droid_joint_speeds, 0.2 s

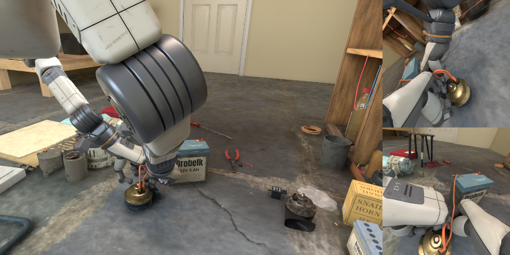R joints 29 21 -96 70 17 -10 64, 268 58 47, -31 35 -88, 82 57 -6, 0, tips 8 52 122, 19 40 121, 6 48 65, -10 43 56, -22 42 51. L joints -9 33 -63 93 -39 -38 75, 231 71 49, 5 -2 -100, -93 36 -5, 6, tips 17 -32 106, 18 -62 108, 7 -44 74, -10 -40 66, -22 -39 59. Torso joints 20. Camera 116 -474 441, 43 83 -37, 89 -44 4

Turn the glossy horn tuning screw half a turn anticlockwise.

[0.00, 0.00, 0.00, 0.00, 0.00, 0.00, 0.00, 1.00, 0.000, 0.000, 0.000, 0.000, 0.000, 0.000, 0.000, 0.000, 0.000, 0.000, 0.000, 0.000, 0.000, 0.000, 0.000, -0.14, -0.08, 0.12, 0.14, -0.04, -0.31, 0.08, 0.91, 0.000, 0.000, 0.000, 0.000, 0.000, 0.000, 0.000, 0.000, 0.000, 0.000, 0.000, 0.000, 0.000, 0.000, 0.000, 0.000]
